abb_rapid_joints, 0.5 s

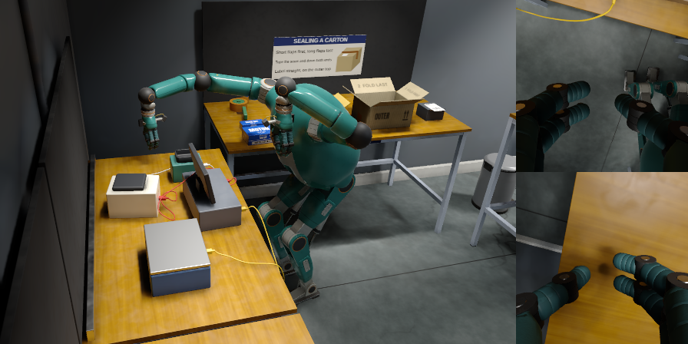R joints 121 53 -90 51 104 -89 -74, 673 -255 78, -1 -1 -100, -15 99 -1, 20, tips 0 -19 146, 12 18 147, -12 18 146. L joints 140 108 -73 115 -58 115 -44, 358 364 279, 1 1 -100, 0 -100 -1, 22, tips 0 21 145, 12 -19 146, -12 -19 147. Torso joints 362. Base. Camera 1166 1713 1050, -41 -77 -48, -89 45 4
T_ROB_R: MoveAbsJ [121.3,52.6,-89.6,50.9,104.3,-88.8,-74.4], vmax, fine, tool0;
T_ROB_R: g_MoveTo 20.4;
T_ROB_R: Set_thumb [0.0,-19.4,145.7];
T_ROB_R: Set_index [11.5,18.2,146.7];
T_ROB_R: Set_middle [-11.5,18.1,146.4];
T_ROB_L: MoveAbsJ [140.0,107.9,-72.6,115.4,-58.1,115.2,-44.5], vmax, fine, tool0;
T_ROB_L: g_MoveTo 22.3;
T_ROB_L: Set_thumb [0.0,20.5,145.4];
T_ROB_L: Set_index [11.5,-18.8,146.3];
T_ROB_L: Set_middle [-11.5,-18.9,146.6];
Set_torso [362.4];
Set_base [0.0,0.0,0.0];

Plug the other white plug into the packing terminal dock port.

T_ROB_R: MoveAbsJ [121.2,52.3,-89.6,50.5,104.3,-88.8,-74.6], vmax, fine, tool0;
T_ROB_R: g_MoveTo 20.1;
T_ROB_R: Set_thumb [0.0,-19.5,145.8];
T_ROB_R: Set_index [11.5,18.5,146.6];
T_ROB_R: Set_middle [-11.5,18.0,146.5];
T_ROB_L: MoveAbsJ [139.9,107.8,-72.8,115.2,-58.3,115.1,-44.7], vmax, fine, tool0;
T_ROB_L: Set_thumb [0.0,20.2,145.4];
T_ROB_L: Set_index [11.5,-18.9,146.3];
T_ROB_L: Set_middle [-11.5,-19.2,147.0];
Set_base [41.4,10.5,4.4];
